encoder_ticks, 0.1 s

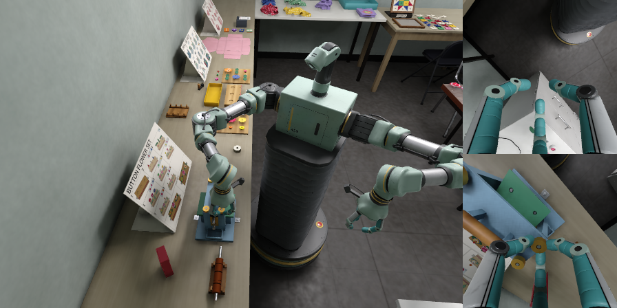R joints 92 20 -88 77 -131 123 150, 564 -118 162, -5 -8 -100, 72 68 -9, 19, tips 0 -19 147, 10 14 145, -14 10 145. L joints 130 67 -119 121 -104 102 -140, 391 330 235, 4 -9 -100, -93 -37 -1, 36, tips 0 26 147, 22 -13 146, -23 -13 147. Torso joints 342. Base. Camera 1043 247 1056, -59 -40 -70, -56 83 0
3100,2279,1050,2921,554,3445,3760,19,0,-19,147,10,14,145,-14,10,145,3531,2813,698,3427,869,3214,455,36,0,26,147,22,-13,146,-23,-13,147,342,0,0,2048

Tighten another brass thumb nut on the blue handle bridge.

3098,2280,1052,2922,551,3446,3772,4,1,-1,139,2,6,140,-6,-9,137,3531,2814,698,3428,869,3215,455,35,0,26,147,22,-13,146,-23,-13,147,342,0,0,2048
